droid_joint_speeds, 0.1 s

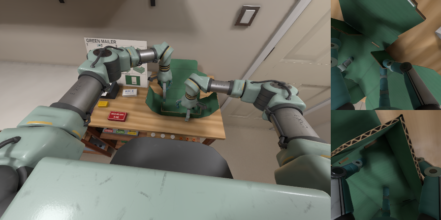R joints 75 23 -97 94 -134 93 103, 488 -82 866, 1 1 -100, -53 85 0, 101, tips 0 -57 146, 53 31 146, -49 29 146. L joints 85 10 -101 57 -114 95 85, 602 70 929, -4 0 -100, 39 92 -1, 61, tips 0 1 144, 89 -51 134, -7 -11 144. Torso joints 435. Base. Head 6 56. Camera 94 8 1458, 55 6 -84, 11 -99 0

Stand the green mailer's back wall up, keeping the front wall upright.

[0.00, 0.00, 0.00, -0.01, 0.00, 0.00, -0.01, 0.29, 0.000, 0.000, 0.000, 0.000, 0.000, 0.000, 0.000, 0.000, 0.000, -0.06, -0.01, -0.06, 0.02, 0.15, 0.24, -0.11, 0.54, 0.000, 0.000, 0.000, 0.000, 0.000, 0.000, 0.000, 0.000, 0.000, 0.000, 0.000, 0.000, 0.00, 0.00, 0.00]
